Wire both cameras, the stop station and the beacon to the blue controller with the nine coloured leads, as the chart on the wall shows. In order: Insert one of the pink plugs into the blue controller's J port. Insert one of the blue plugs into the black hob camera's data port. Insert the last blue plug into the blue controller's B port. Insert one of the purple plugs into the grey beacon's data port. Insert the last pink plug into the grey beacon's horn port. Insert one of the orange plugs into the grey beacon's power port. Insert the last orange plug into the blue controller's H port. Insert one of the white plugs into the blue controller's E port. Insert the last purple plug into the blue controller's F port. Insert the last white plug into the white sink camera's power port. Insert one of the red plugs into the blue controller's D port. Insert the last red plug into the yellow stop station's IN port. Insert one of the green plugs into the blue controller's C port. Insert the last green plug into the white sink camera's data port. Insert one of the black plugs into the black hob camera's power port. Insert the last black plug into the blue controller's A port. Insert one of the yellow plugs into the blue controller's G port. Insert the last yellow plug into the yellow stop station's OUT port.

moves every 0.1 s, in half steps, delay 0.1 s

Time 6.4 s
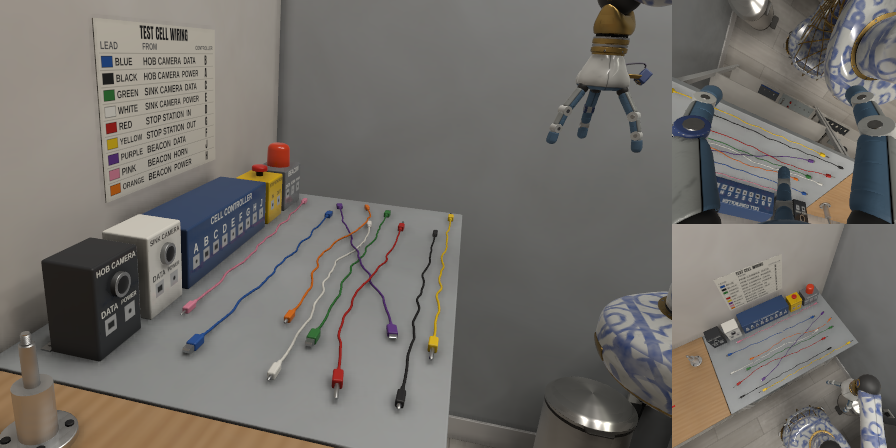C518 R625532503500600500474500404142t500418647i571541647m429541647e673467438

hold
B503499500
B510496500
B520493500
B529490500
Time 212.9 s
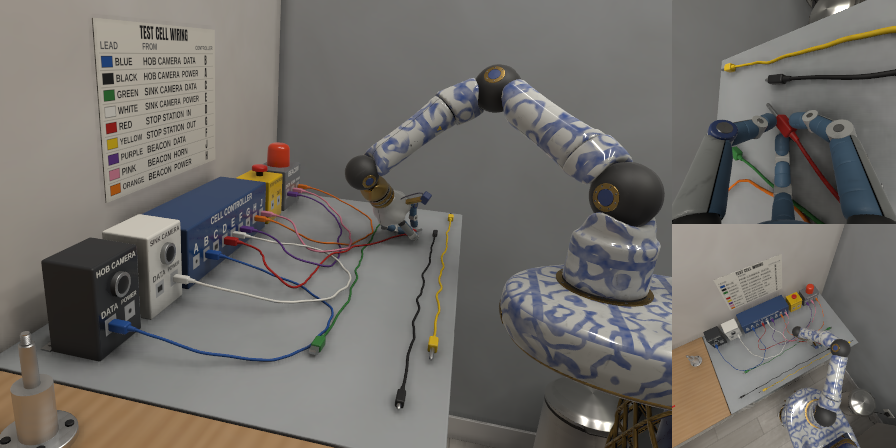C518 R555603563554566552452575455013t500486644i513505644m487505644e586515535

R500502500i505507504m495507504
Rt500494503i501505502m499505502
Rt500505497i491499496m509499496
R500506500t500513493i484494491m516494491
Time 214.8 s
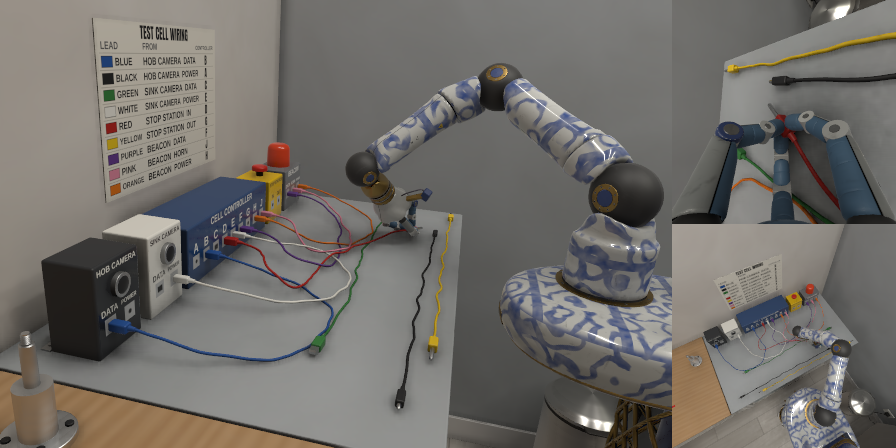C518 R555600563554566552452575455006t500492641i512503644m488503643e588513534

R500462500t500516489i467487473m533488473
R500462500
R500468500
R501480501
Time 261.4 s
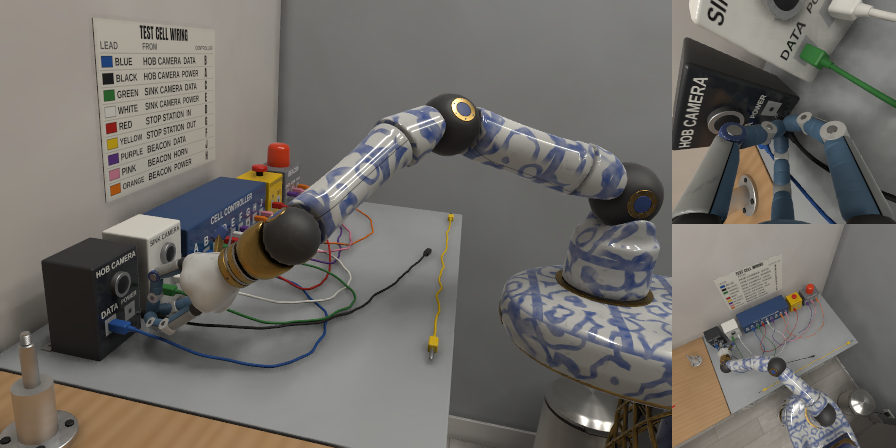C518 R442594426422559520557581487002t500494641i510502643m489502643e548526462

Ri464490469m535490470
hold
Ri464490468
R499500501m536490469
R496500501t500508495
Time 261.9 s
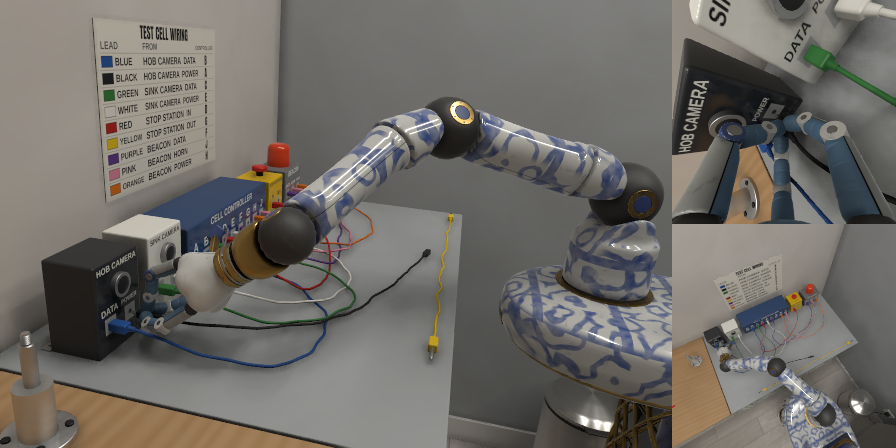C518 R441594427421558520557581487003t500494642i510502643m489502643e548527462

R493500501500502500500
R493500501m535491470
R493500501i464491470
R491502502i464491469m536490469
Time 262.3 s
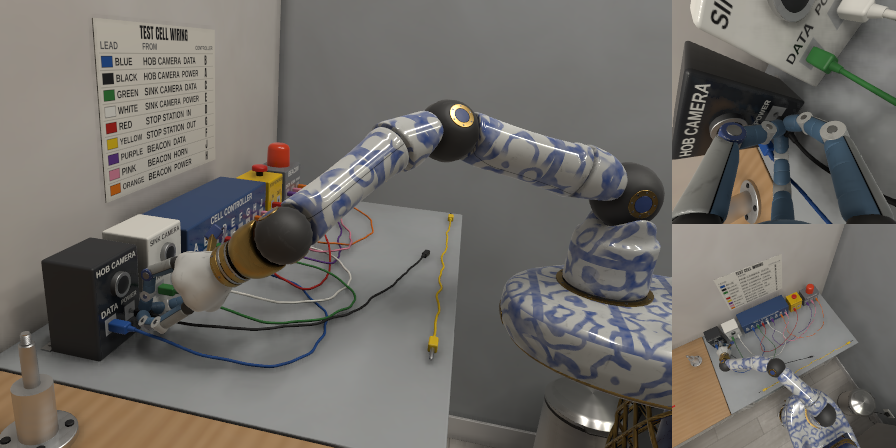C518 R440594427421558521557581486003t500494641i510502643m489502643e548528462

R491502502t500508496i464491470
R491502502t500507496m535491470
Rm535491471
hold
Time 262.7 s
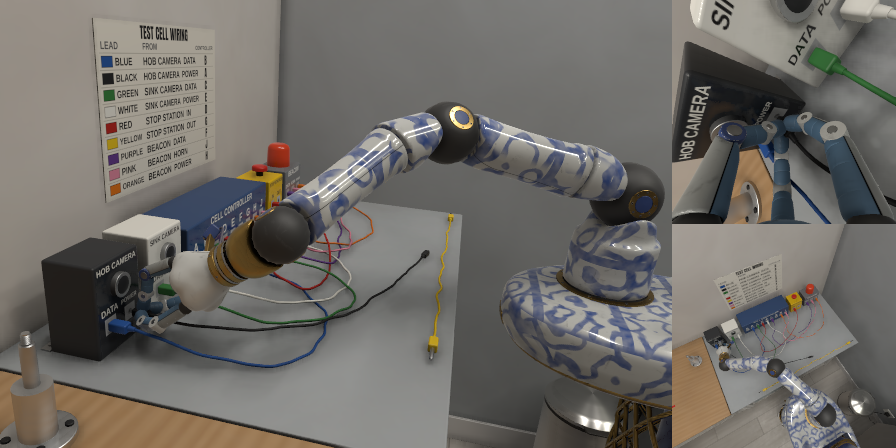C518 R439594427422558521557581486003t500494641i510502643m489503643e548528461

Rm536491470
Rt500507497
R489500502t500506497
R486500502m535491471
R484500504i464491469
R486500505
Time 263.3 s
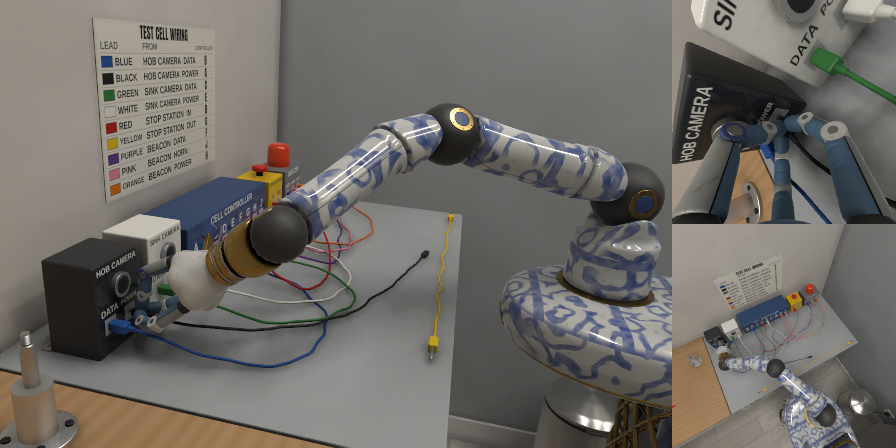C518 R439594427422559521557581486003t500495641i510504643m489503643e548529461

R484504506m536490469
R487506504t500505498m536491470
R487506504
R484506504t500504498
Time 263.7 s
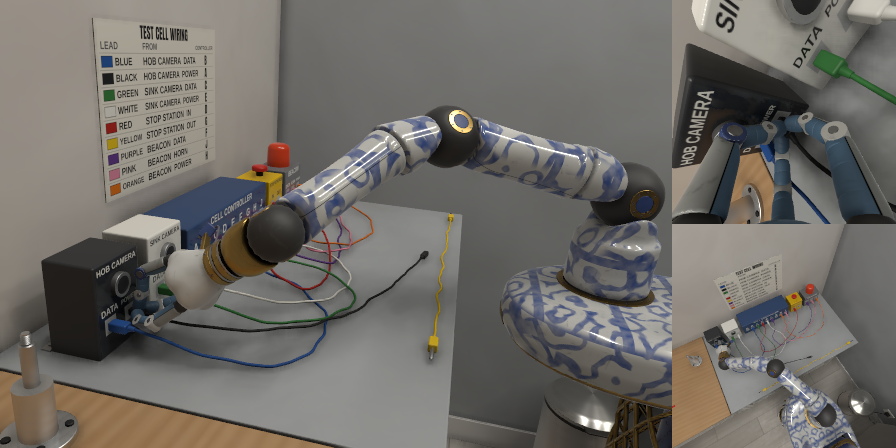C518 R438594428422558521557581486003t500495641i510504643m489504643e548530461

Rt500516488i469485474m530485475
R486506505
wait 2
Rt500514489
R491504502
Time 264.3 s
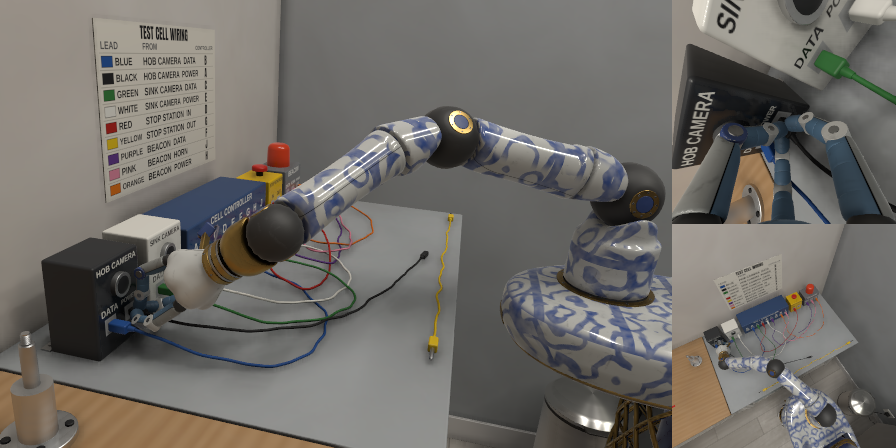C518 R438594428422558521557581486002t500496640i511504643m489504643e547530461

R500502500
R503502500t500507495i483491489m517492489
Rt500501500i500501500m501500500
R503498500t500499500i501501500m500501500
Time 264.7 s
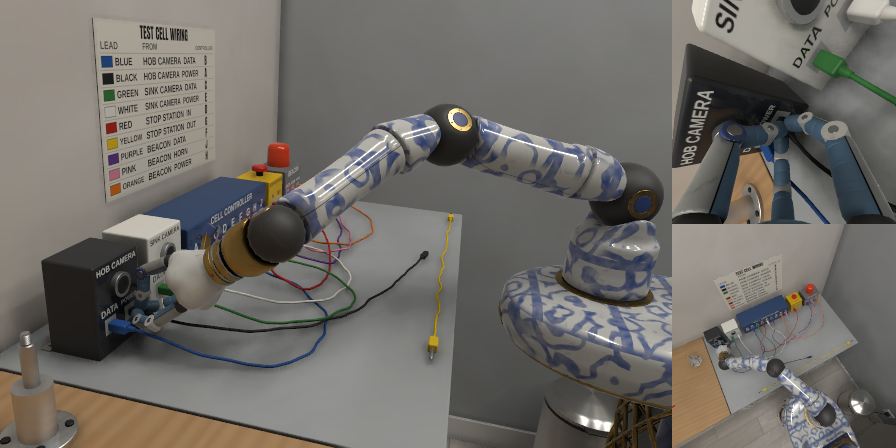C518 R438594428421558521557581486003t500495640i511503644m488503643e548529461

R504492499i500501500
R513484496m501500499
R524478494t500499500i500501499m500501499
R530476494t500496500i502502499m497502499
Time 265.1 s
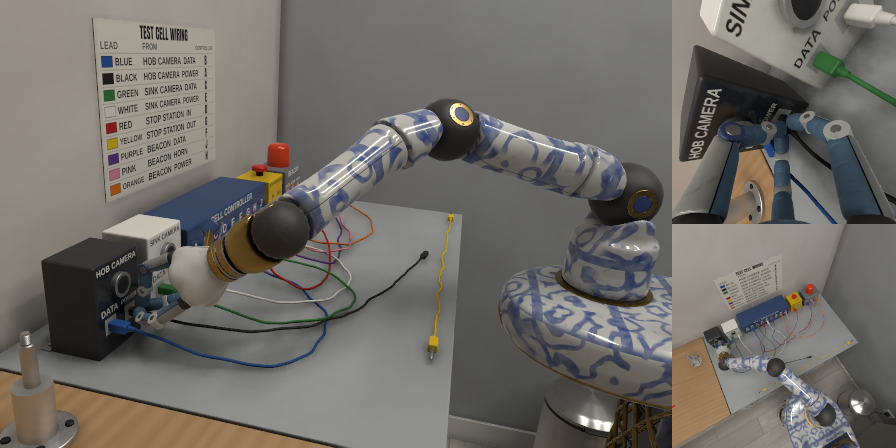C518 R440592427421558521556581486005t500495640i512504644m488504644e548527462

R530476494t500491503i504504501m496504501
R524482494t500489504i505505502m495505502
R513490496t500489505i504504503m496505503
Rt500492504i503503502
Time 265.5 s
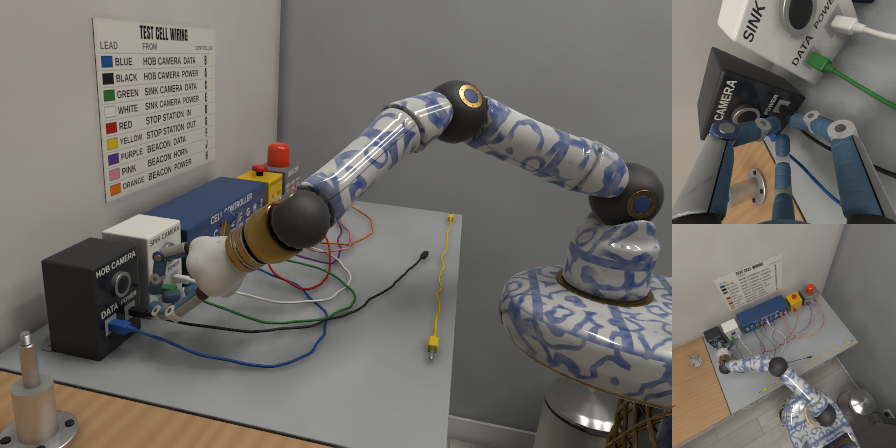C518 R446587426421558521556581486018t500485643i516508645m484508644e550520463

Rt500495502i502502501
Rt500497501m499501501
R508496503499506499500t500493501i506504501m494503501
R524488511499516499500t500493500m494504500
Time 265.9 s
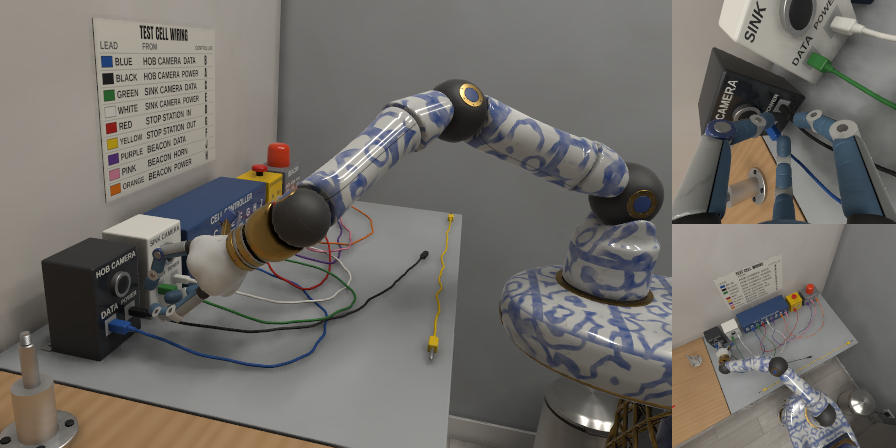C518 R446587426422558521557581486027t500479646i518510646m482510646e550520463

R543484526499528499500t500494500i505503500m495503500
R563484545500538497500e512472508
R579492563500542497500
R587496575500540497500
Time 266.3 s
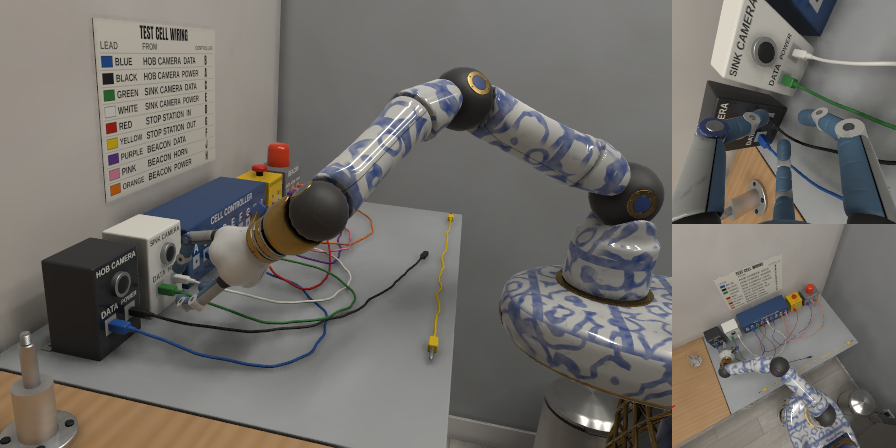C518 R457584433429560537553580473039t500472646i524514646m476514646e552515464

R592500581499540496500
R594502582499540496500
R591504582500540497500
R591502582500542497500
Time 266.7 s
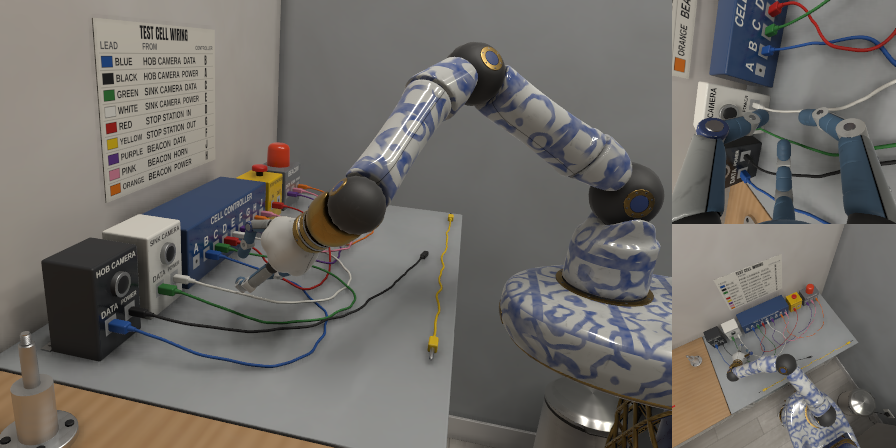C518 R480585453444561556542579456040t500472646i524514646m476514646e558504471

R591502582499542496500
R591504582499540496500
R592504584499540496500e522476536
R592504584499542496500
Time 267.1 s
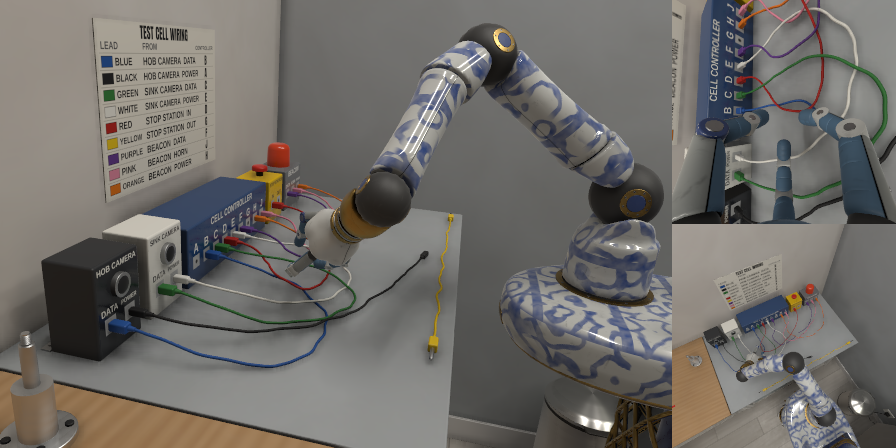C518 R500586470463563568529578445040t500472646i524514646m476514646e564497478

R591504585497542497500
R591504582499540499500
R591504582500540497500
R590504583497540497500e532480538
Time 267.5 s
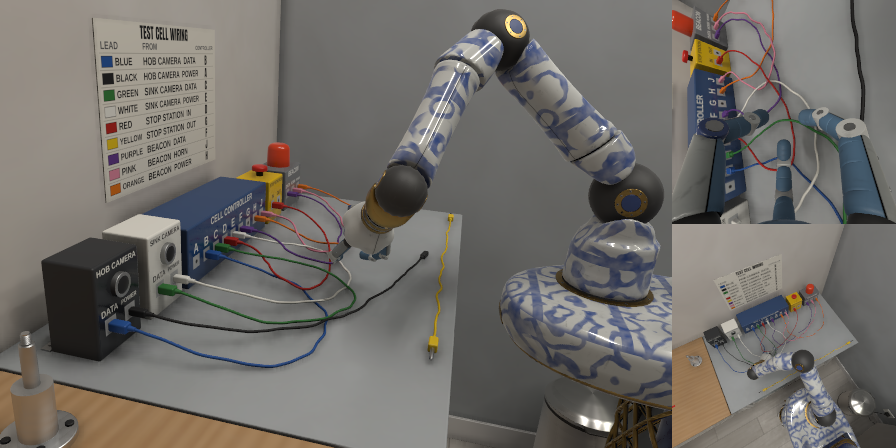C518 R520587488484564575512577437040t500472646i524514646m476514646e570491485

R591504585497540497500e535480541
R592504586497540497500e536478537
R592504584499540499500e539478534
R592506584499540499500
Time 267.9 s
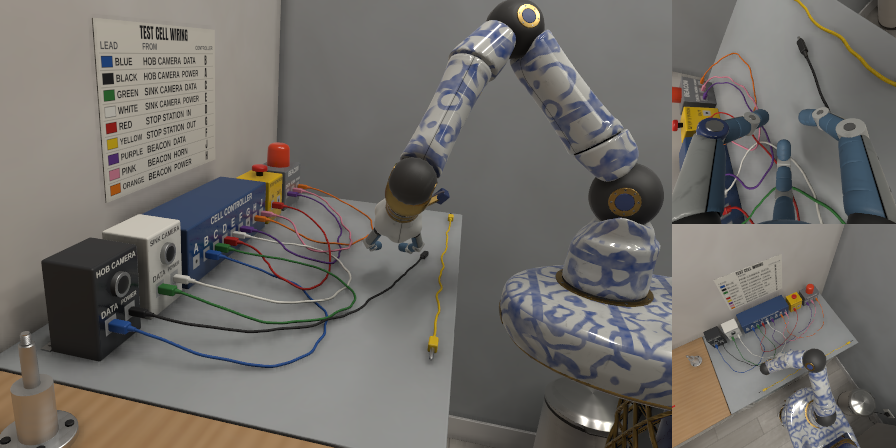C518 R541588506505565575495576435040t500472646i524514646m476514646e579486493

R585510579499540499500
R576518569497538500500
R557526554497534500500
R537534534499530499500
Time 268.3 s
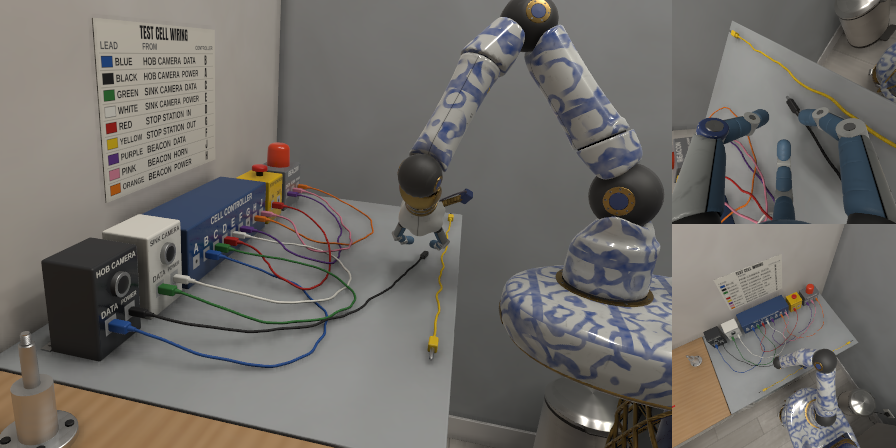C518 R557592520525567570477574437040t500472646i524514646m476514646e585485499

R518530516499520499500
R505516506
hold
hold
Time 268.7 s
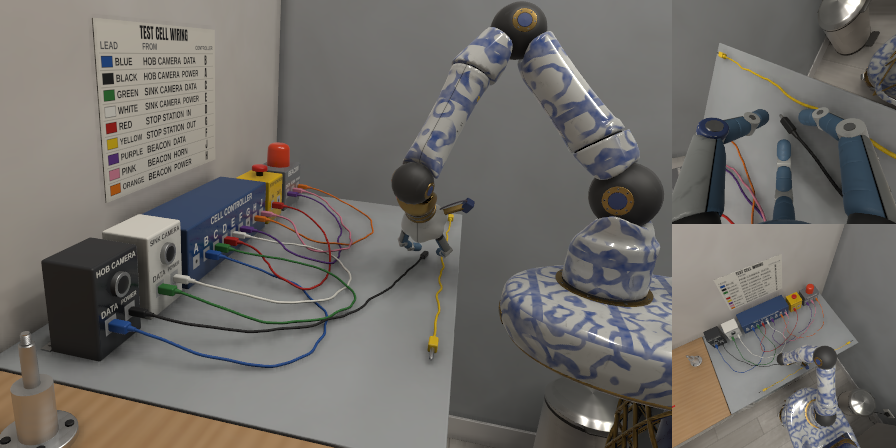C518 R560596523532567567472574439040t500472646i524514646m476514646e582488502

hold
R494506511500504500500t500504500i496498500m504498500e495510515
R490514522501508501500
R489522524t500504500m504498500
R492522515500504500500t500504500i496498500m504498500
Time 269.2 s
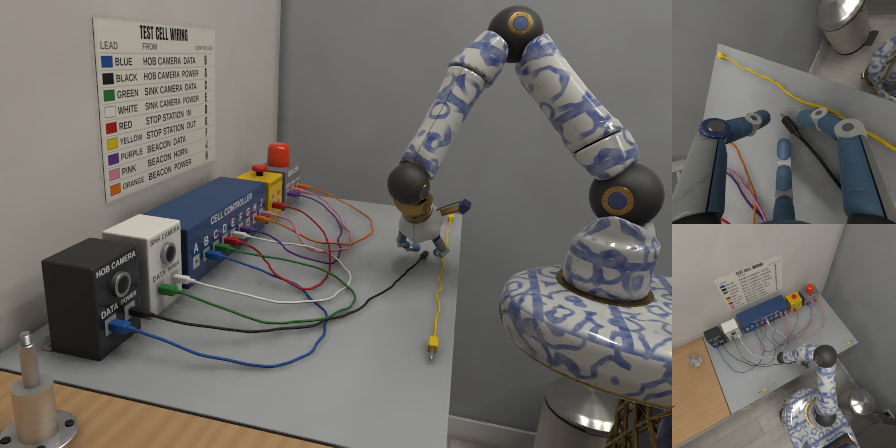C518 R559598526534567566469574441033t500475646i521512646m479512647e580491505

R497518508t500502500i499499500m501499500
R500516503t500507498i490494496m510494496
R500514500t500501500i499499500m502499500
R500514500t500506498i492496497m508495497
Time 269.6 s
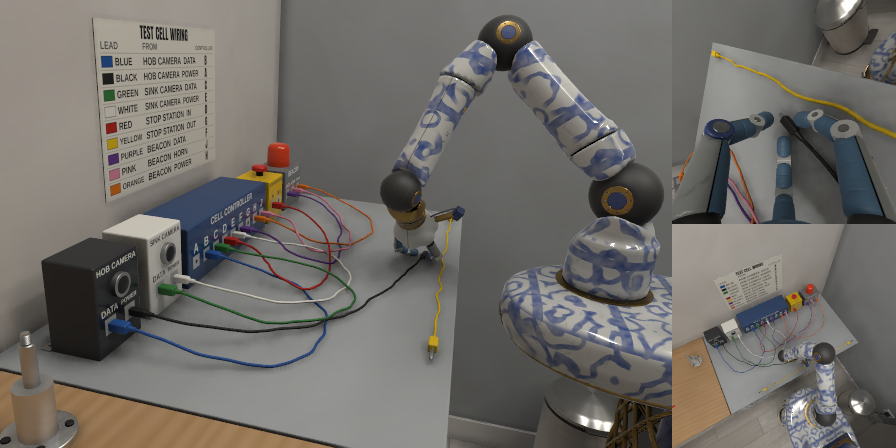C518 R558602527535567566469574441026t500479646i518510646m482510646e578493506

Rt500513494i484491491m516491491
Rt500501500i499501500m501501500
Rt500495503i506505504m494506504
Rt500494505i506506504m495506504
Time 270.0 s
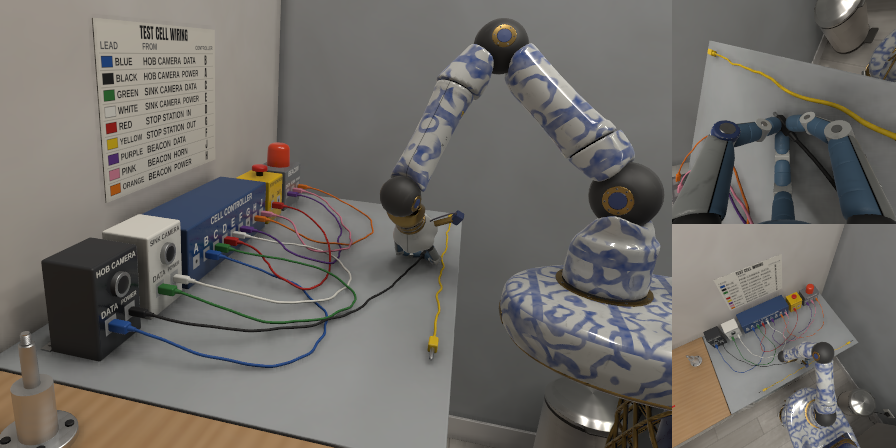C518 R558604527535567566469574441008t500489642i512504643m488504643e577494506

R500502500t500500501i499501500m502501500
Rt500510496i489496495m511496495
R500504500t500501500i501503502m498503502
R500504500t500500501i503505503
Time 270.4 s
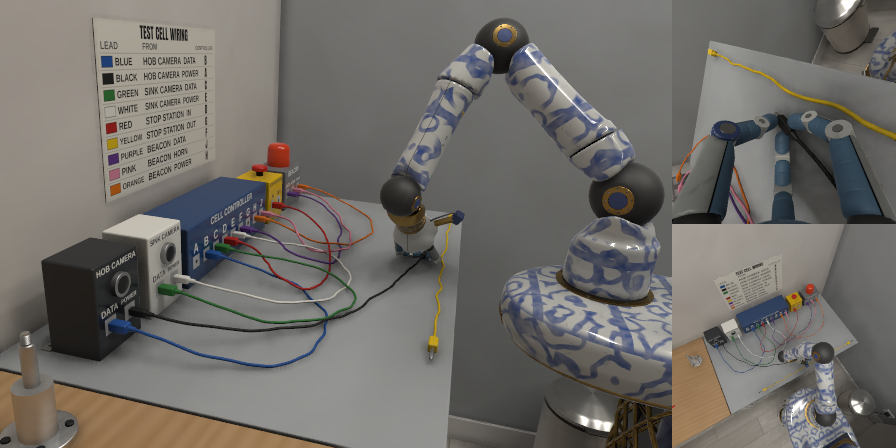C518 R558604527535567566469574441010t500487644i513505644m489504644e577494506

Rt500499500i498502500m502502500
R500506500t500508496i491498495m510497495
Rt500512494i486495493m515495492
Ri486496493
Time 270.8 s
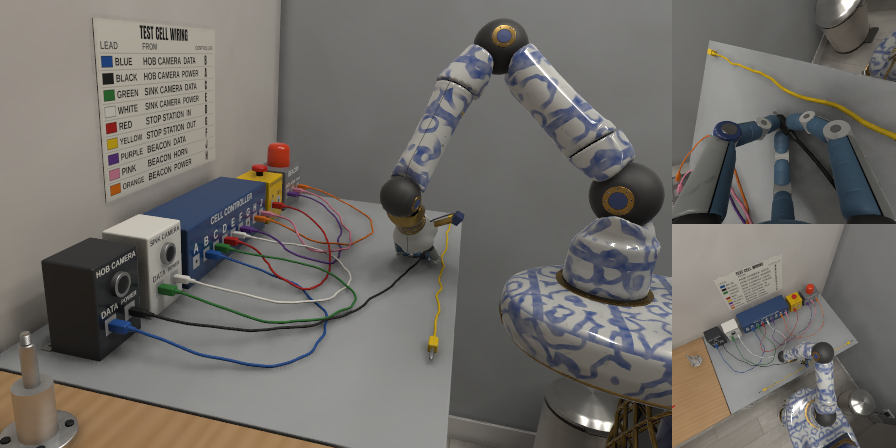C518 R558604527535567566469574441010t500487644i513503644m488503644e577495506

Ri486496493m514496492
R500504500t500509495i483495490m517494490
Rt500518488i473489479m527489479
R500506500t500521486i469487476m530487475
Ri469487476m530487475
R500502500t500521486
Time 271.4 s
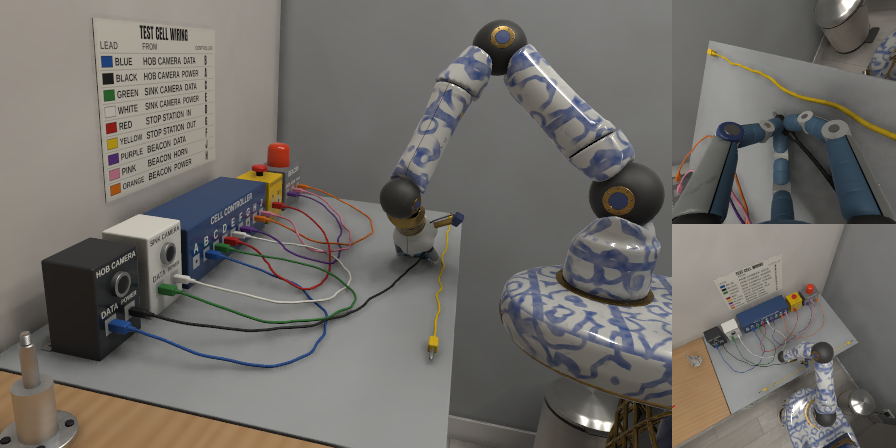C518 R558604527535566566469575441005t500491643i511501643m490501643e576495506

R500498500i470488476
R500494500t500520486m531488475
R500492500
R500488500t500517488i469488475
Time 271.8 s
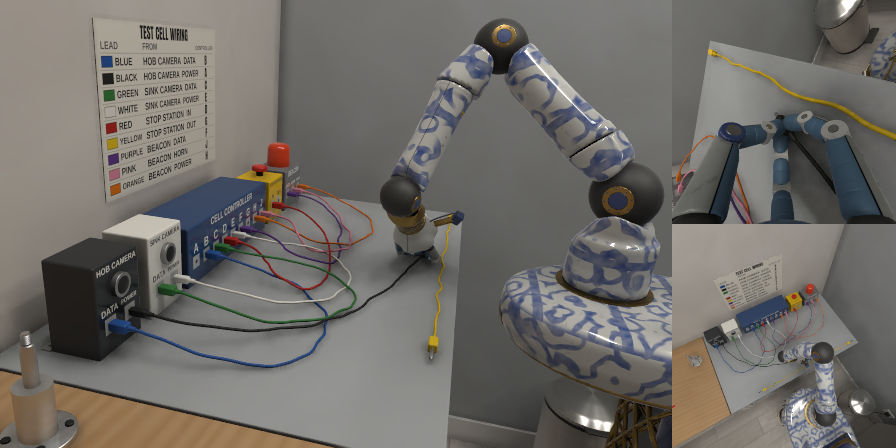C518 R558603527535567566469574441003t500494642i511502643m490501643e577494506

R500482500
R500478500
R500468500
R500462500t500515489i469488474m532488473e526478496
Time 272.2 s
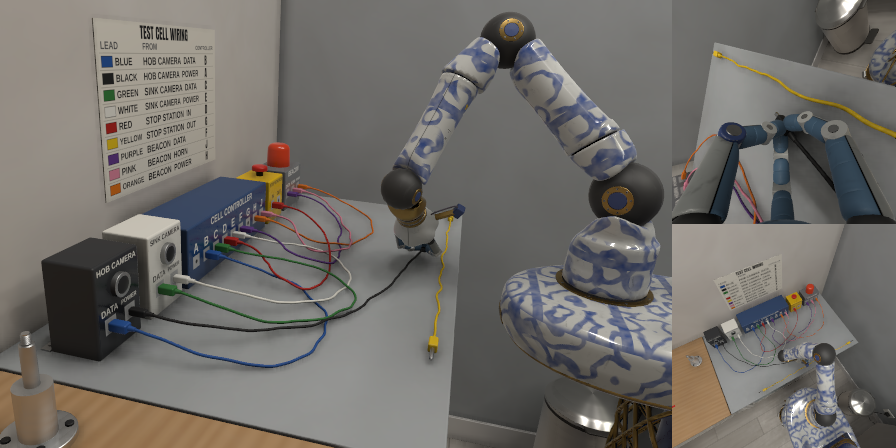C518 R558598527535567566469574441003t500494641i511502643m490501643e580490505

R500462500
R501468501
R500480500
Rt500515491i468489474
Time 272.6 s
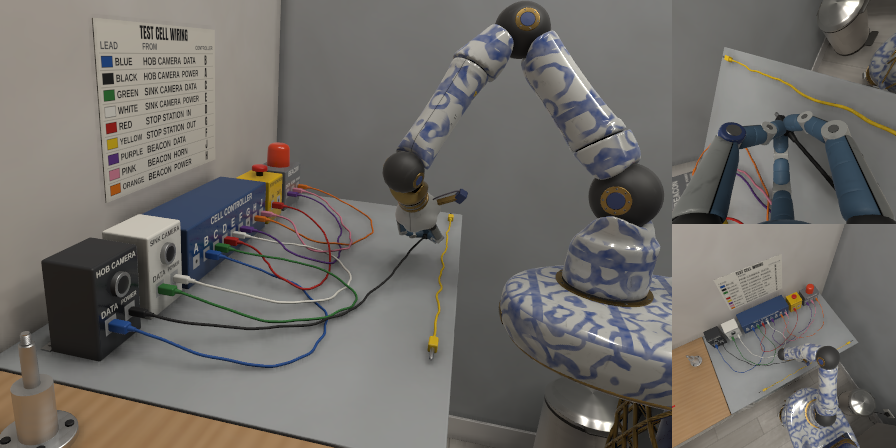C518 R558592527535567566469574441003t500494641i511502643m490501643e584487503

hold
hold
R492490494500492500500
R481482488501482499500i467489473m533489473
